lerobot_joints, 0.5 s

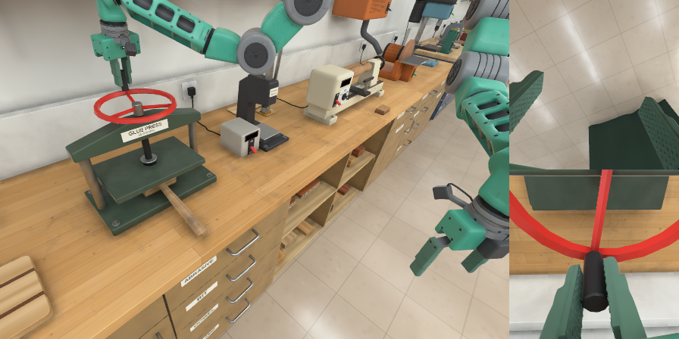R joints 98 7 20 86 125 137 155, -80 -742 1202, -7 -9 -99, 81 -58 0, 21. L joints -29 25 -3 70 143 112 172, 476 -26 1070, 0 0 -100, 0 100 0, 104. Torso joints 635. Base. Camera 711 -456 1499, -78 13 -61, 10 99 7
{"right_j1.pos": 97.5, "right_j2.pos": 6.8, "right_j3.pos": 20.1, "right_j4.pos": 86.1, "right_j5.pos": 125.2, "right_j6.pos": 136.7, "right_j7.pos": 155.5, "right_grip.pos": 20, "left_j1.pos": -28.8, "left_j2.pos": 25.2, "left_j3.pos": -2.7, "left_j4.pos": 69.5, "left_j5.pos": 143.2, "left_j6.pos": 112.4, "left_j7.pos": 172.0, "left_grip.pos": 100, "t1.pos": 635.0, "forward.pos": 0.0, "left.pos": 0.0, "turn_left.pos": 0.0}

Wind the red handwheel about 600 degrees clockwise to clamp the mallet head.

{"right_j1.pos": 97.6, "right_j2.pos": 6.2, "right_j3.pos": 20.5, "right_j4.pos": 86.3, "right_j5.pos": 125.5, "right_j6.pos": 136.2, "right_j7.pos": 151.9, "right_grip.pos": 34, "left_j1.pos": -28.8, "left_j2.pos": 25.2, "left_j3.pos": -2.7, "left_j4.pos": 69.5, "left_j5.pos": 143.2, "left_j6.pos": 112.4, "left_j7.pos": 172.0, "left_grip.pos": 100, "t1.pos": 635.0, "forward.pos": -0.1, "left.pos": -0.2, "turn_left.pos": 0.0}
